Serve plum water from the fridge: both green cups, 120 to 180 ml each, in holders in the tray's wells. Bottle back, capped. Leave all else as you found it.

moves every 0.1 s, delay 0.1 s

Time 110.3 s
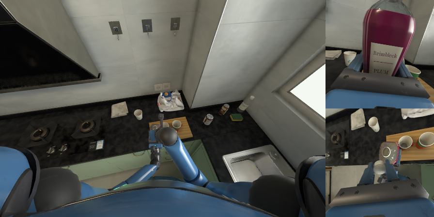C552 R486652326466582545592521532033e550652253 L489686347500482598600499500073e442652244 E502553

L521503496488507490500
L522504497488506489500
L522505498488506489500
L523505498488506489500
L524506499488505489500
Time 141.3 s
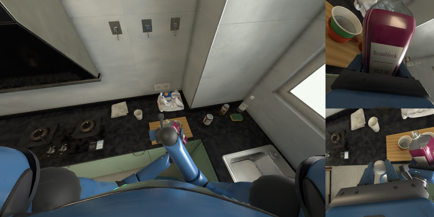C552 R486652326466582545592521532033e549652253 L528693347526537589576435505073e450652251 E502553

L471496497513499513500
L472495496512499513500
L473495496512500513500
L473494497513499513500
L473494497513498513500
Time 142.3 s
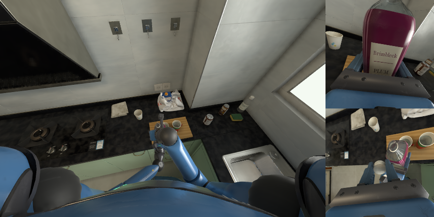C552 R486652326466582545592520532033e550652253 L498688345509499600598482491073e438651242 E502553

L478495503513493511500
L479495503513492510500
L479496504513492510500
L480496505513492509500
L480495505513491509500
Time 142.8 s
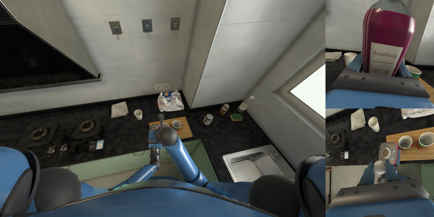C552 R486652326466582545592520532033e550652253 L486685348498474597600504503073e442652244 E502553

L480495505513491509500
L481496505513491509500
R500501501 L481496505513491509500
R499503502 L481496504513491509500
R498503503 L485496503511492507500
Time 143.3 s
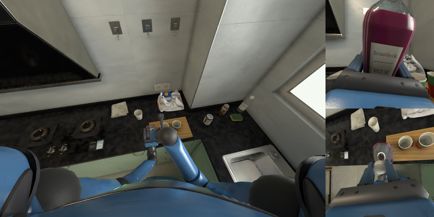C552 R486652326466582545592520532033e550652253 L475683350489450586596518523073e451652255 E502553

R498503503499499500500 L489497503508494505500
R499502501 L494498502
R500500500500500500500
L500499499501500500500
hold
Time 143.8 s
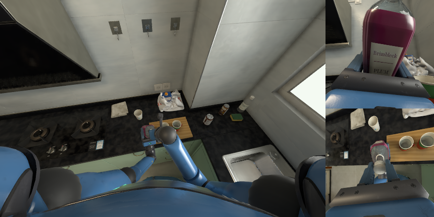C552 R485653327466583544592521533033e549652253 L471683351487441580593522531073e457650265 E502553

R500500499
hold
hold
R500500500
R500500500
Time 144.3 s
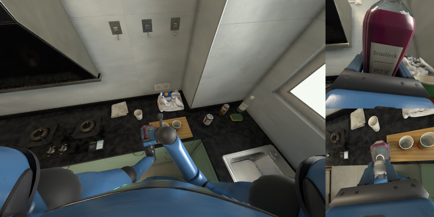C552 R485653327466583544592521533033e549652253 L471683351487441580593522531073e457650267 E502553

hold
hold
hold
hold
hold
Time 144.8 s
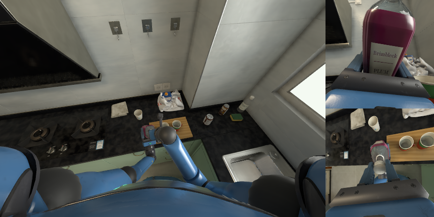C552 R485653327466583544592521533033e549652253 L471683351487441580593522531073e457650267 E502553

hold
hold
hold
R498505502500500500505
R496509505
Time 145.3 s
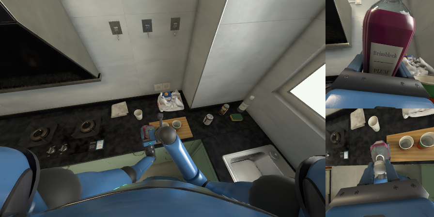C552 R485654327466583545592521533033e549652253 L471683351487441580593522531073e457650267 E502553

R496511506
R495511506501500500500
R496510505
R497508504
R498505503
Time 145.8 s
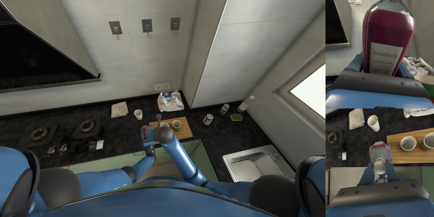C552 R483660330466583545592520533033e549652253 L471683351487441580593522531073e457650267 E502553

R498503502499502501500
R499502501496510505500
R500501499492519510500
R500500499488530516500
R500500499484539521500
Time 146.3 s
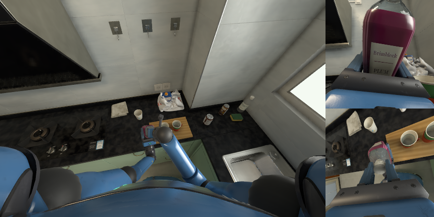C552 R482661331466582545594533511033e549652253 L471683351487441580593521531073e457650267 E502553

R500500499482543523500 L501498500500499501500
R500500500481544524500
R499500500481544524500
R499501499481544525500
R499501499481544525500
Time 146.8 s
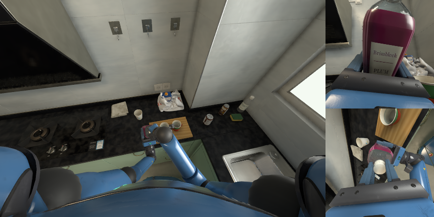C552 R482661332466582546545557431033e549652253 L471683351487441580593521531073e457650266 E502553

R499500499481544525500
R498500499480545525500
R498500499480544525500
R498500499481544525500
R498500499481544526500
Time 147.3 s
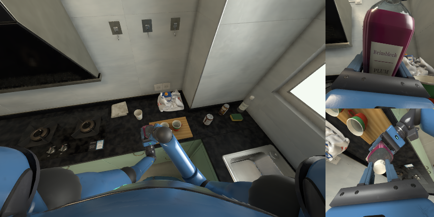C552 R482661332467583545452526417033e549652253 L471683351487441580593521531073e457650266 E502553

R498500500481544526500
R498499500482544526500
R498499500482544526500
R498500500482544526500
R498500500482544526500 L500499500
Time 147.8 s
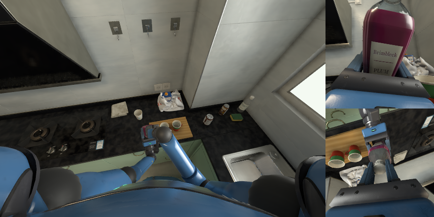C552 R482662331467583545405471485033e549652254 L471683351487441580592522531073e457650266 E502553

R499500500483544526500
R499500500483544526500
R499500500483543525500
R499500500486535521500
R499500500490526516500
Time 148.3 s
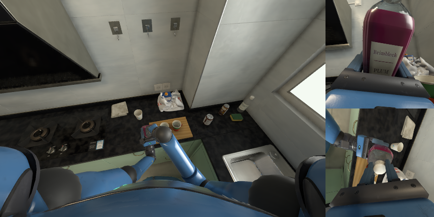C552 R482662331467583544450445566033e549652254 L471683351488440579592523532073e457650267 E502553

R500500501493520512500
R500500501493518511500
R500500500493519511500
R500500500493520511500
R500499500493520511500
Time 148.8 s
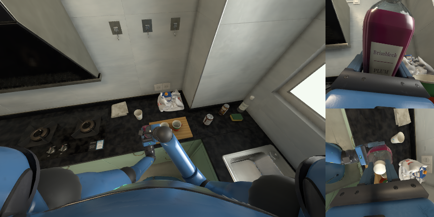C552 R482662331465583544489450586033e549652254 L471683351489441580593523529073e457650266 E502553

R500499500493520511505
R500500500492521511500
R501500500492521511500
R500500500492520511500
R500500499492518510500 L499498500501497498500
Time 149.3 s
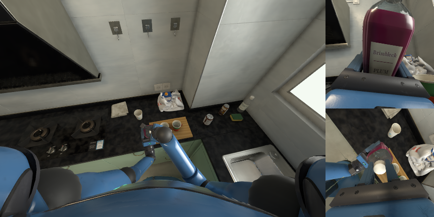C552 R482662332466582545528463589033e549652253 L471683351489441580593523529073e457650266 E502553

R500500499495512506500
hold
hold
hold
L499498500
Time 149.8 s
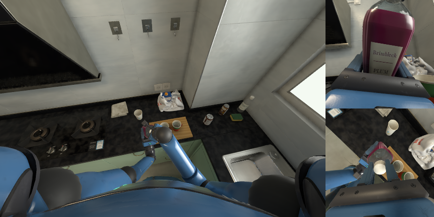C552 R482661332466582545541469586033e549652253 L471683351488441580593523530073e457650267 E502553

hold
hold
L499498500500497498500
hold
R501500500499502501500
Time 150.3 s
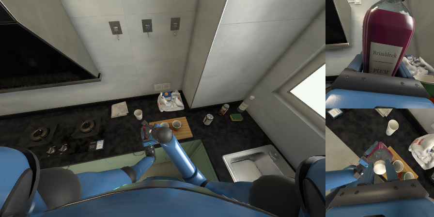C552 R482661332466582545541469586033e549652253 L471683351487441580592522531073e457650266 E502553

hold
hold
hold
hold
hold
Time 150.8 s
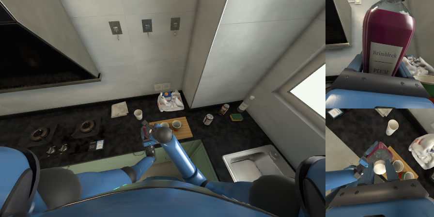C552 R482661332466582545541470586033e549652253 L471683351487441580592522531073e457650266 E502553

hold
hold
R500501500500500500519
hold
hold
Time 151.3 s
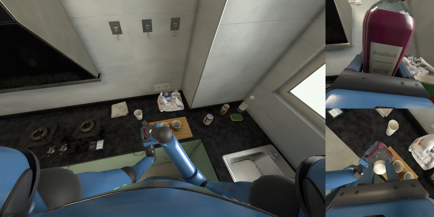C552 R482661332466582545540469586034e549652253 L471683351486441580592522532073e457650267 E502553

hold
R500499499
R502494496
R505488493
R507483491
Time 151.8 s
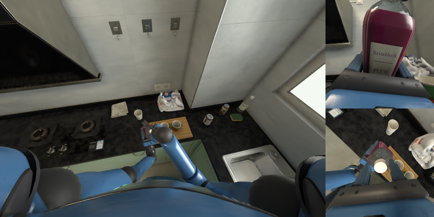C552 R483660331466582545541470586052e549652253 L471683351485441580592521533073e458650267 E502553

R508480490500499499500 L499499499
R509483494504493495500 L491494497499498498500
R510488500509486489500 L481488495498495496500
R510493505513481484500 L472483491496492494500
R509499511517475478500 L465478488495490492500
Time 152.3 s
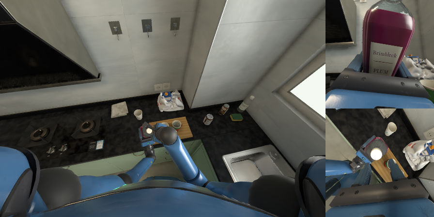C552 R488652328468582548524458587052e549652253 L465679349478444580591518537073e453651259 E502553

R509504516519470473500 L460475486495489491500
R510504518519467470500 L457473486494487491500
R512504519519466467500 L454472485493486490500
R513504518519466465500 L454472485494486490500
R513503517518466463500 L454472484494486490500
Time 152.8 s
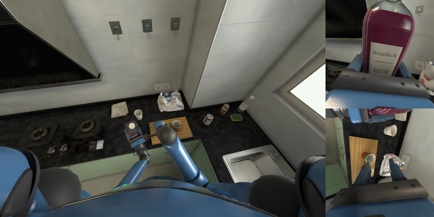C552 R493654338480576561446439558052e550652252 L442665342451461578583508556073e440651235 E502553

R512503516516467461500 L453472483494486490500
R512502515515468461500 L454472483493486490500
R512501514514469460500 L454473483493486490500
R512501514513470458500 L456474484494486490500
R511501514511470457500 L464478487495488492500
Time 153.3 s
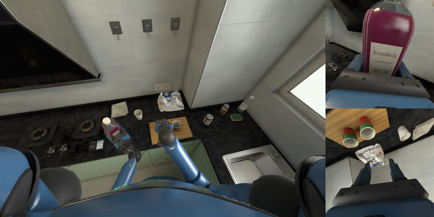C552 R500655347492567574400494494052e552652250 L416651333427482566566502575073e439647220 E502553

R511500513510471457500 L475484490496492494500
R511499512509472456500 L487492495498496497500
R510499510508474456500
R507499508506479464500
R505500506504485474500
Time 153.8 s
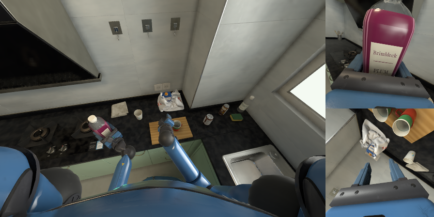C552 R505655353501556583443568454052e554652249 L407645330419491559559501581073e442646216 E502553

R503499503503493486500
hold
L500499499500501501500
hold
hold
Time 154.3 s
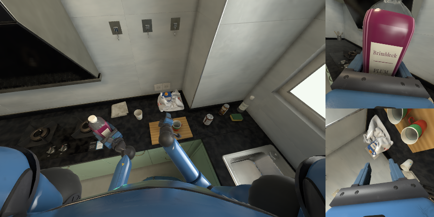C552 R506655355502553585461579452052e554652248 L407645330420490559559501580073e442646216 E502553

hold
hold
hold
hold
hold
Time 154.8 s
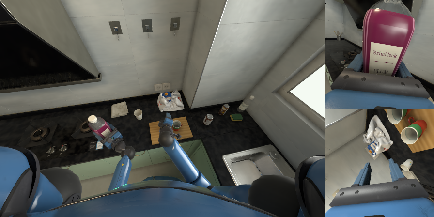C552 R506655355502553585461579452052e554652248 L407645330420490559559501580073e443646216 E502553

hold
hold
hold
hold
hold
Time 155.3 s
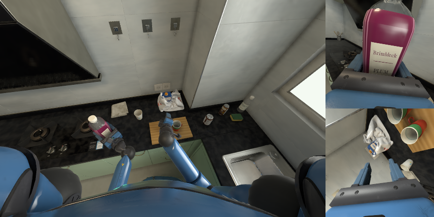C552 R506655355502553585461579452052e554652248 L407645330420490559559501580073e443646216 E502553

B500501502
B499504506
B499507511
B499510517
B499512522
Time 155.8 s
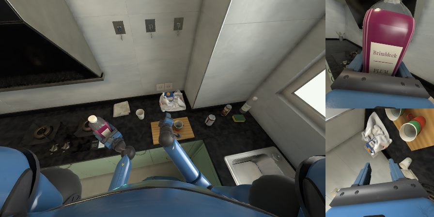C552 R506655355502553585460579452052e554652248 L407645330420490559559501580073e442646216 E502553

B499515527
B499518532
B498521537
B498524541
B498526546
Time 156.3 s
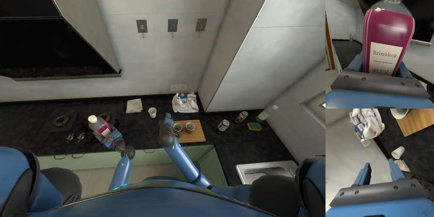C552 R506655354502553585460579452052e555652247 L407645329420490559559501580073e443646216 E502553

B497529550
B496531554
B496533558
B496535562
B496537566
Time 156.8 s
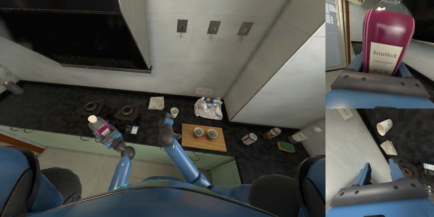C552 R506655354502553585460579452052e556652247 L407645330420490559559501580073e444646217 E502553

B495539569
B495541572
B495542574
B494543577
B494545579
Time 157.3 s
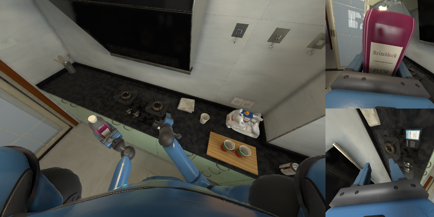C552 R506655354502553585461579452052e557652246 L407645329420490559559501580073e445646217 E502553

B494546580
B494546582
B494546583
B494547584
B493548584
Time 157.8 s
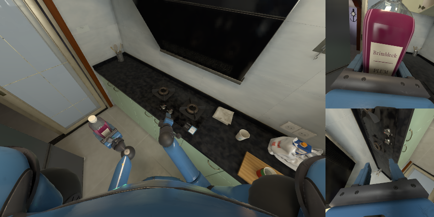C552 R506655354503553585461579452052e557652246 L407645329420490559559501580073e445646217 E502553

B493548584
B494548584
B494547584
B494547583
B494546582
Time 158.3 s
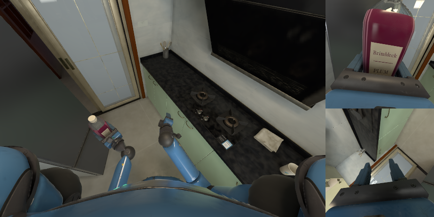C552 R507655354503553585461579452052e558652246 L407645329420490559559501580073e445646217 E502553

B494545580
B494544578
B494544577
B495542575
B495540571
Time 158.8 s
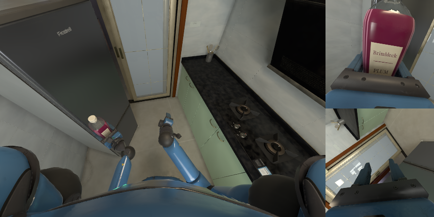C552 R506655354503553585461579452052e557652246 L407645330420490559559501580073e445646217 E502553

B495539568
B496537565
B496534562
B496533559
B497531554
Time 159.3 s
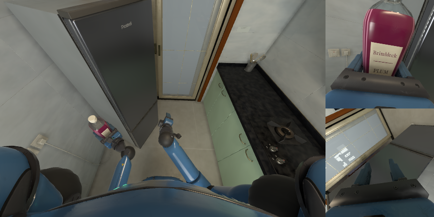C552 R507655354503553585461579452052e557652247 L407645329420490559559501580073e445646217 E502553

B498528550
L501499500 B497526546
B498524541
B498521536
B498518532
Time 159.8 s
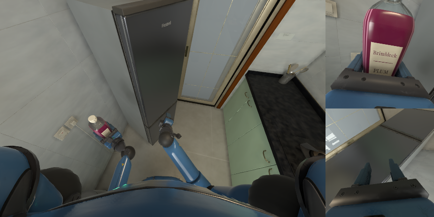C552 R507655355503553585461579452052e556652247 L407645330420490559560501580073e444646217 E502553

B499515527
B500512521
B499509517
B499507512
B500504506
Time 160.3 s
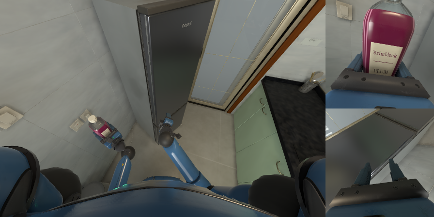C552 R507655354503553585461579452052e555652248 L407645330420490559559501580073e443646216 E502553

hold
hold
hold
hold
hold
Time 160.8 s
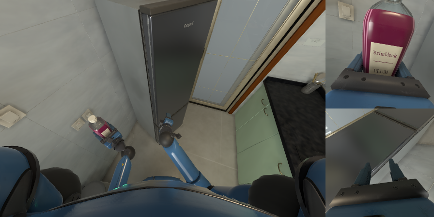C552 R506655355502553585460579452052e554652248 L407645330420490559559501580073e442646216 E502553

hold
hold
hold
hold
hold
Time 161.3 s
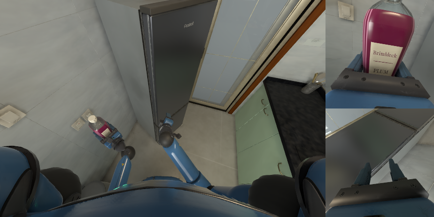C552 R506655355502553585461579452052e554652248 L407645330420490559559501580073e443646216 E502553

hold
hold
hold
hold
hold
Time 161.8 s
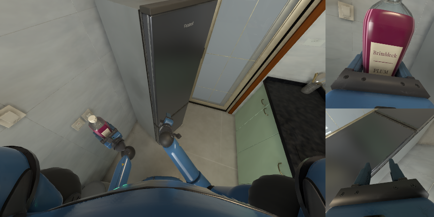C552 R506655355502553585461579452052e554652248 L407645330420490559559501580073e443646216 E502553

hold
hold
hold
hold
hold
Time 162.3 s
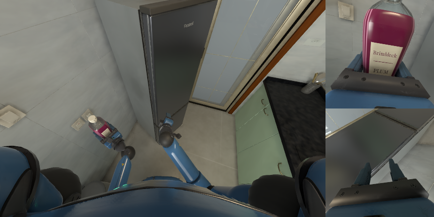C552 R506655355502553585461579452052e554652248 L407645330420490559559501580073e443646216 E502553

R493495511502503498460
R485491524505506497460
R478487534507508496460
R474485539508510495500
R473484540508511495462
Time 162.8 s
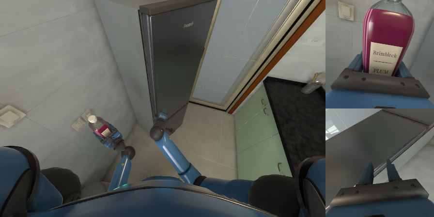C552 R499651366514545588461584463030e545651258 L407645330420490559559501580073e442646216 E502553

R473484540508510495500
R473484539508510494500
R474484539508510494500
R475484538508510495500
R477486537507509496500
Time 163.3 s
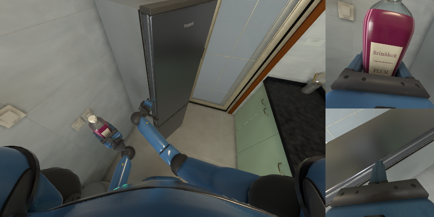C552 R484642389536528589465592485000e522640279 L407645330420490559559501580073e442646216 E502553

R483490535505506497500
R492494532503503498500
R501497526
R507499519
R511500514
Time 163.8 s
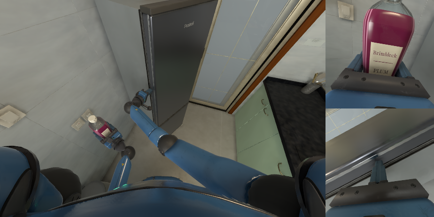C552 R479638405545520587468595494000e508621296 L407645330420490559559501580073e443646216 E502553

R514500515
R516500518
R518500520
R520500519
R521500517
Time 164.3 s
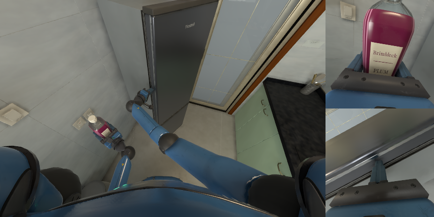C551 R481638408544521587468594493000e510621300 L408645331420490559559500580073e445646218 E502553

R524500514500500501500
R528500511499500501500
R533500508499500501500
R538500503499500501500
R544501498499501502500
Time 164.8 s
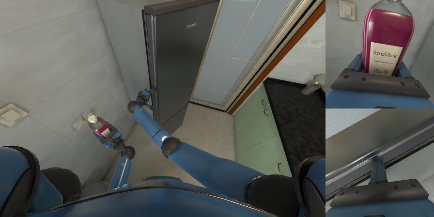C552 R484638405540524588466594490000e515626295 L408646330420490559559500580073e446646217 E502553

R548501494498501502500
R550501492498500502500
R548501493497499503500
R547501494497498503500
R547501494497497502500
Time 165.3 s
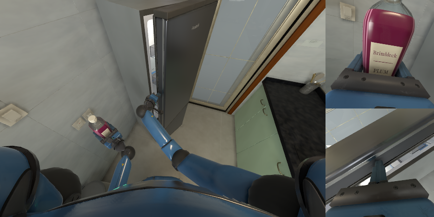C551 R496638394536532588462591483000e524638286 L407645331420490559559500580073e443646219 E502553

R550502493497497502500
R554502492497496503500
R558502492497496503500
R559502493497496503500
R558502496498496503500
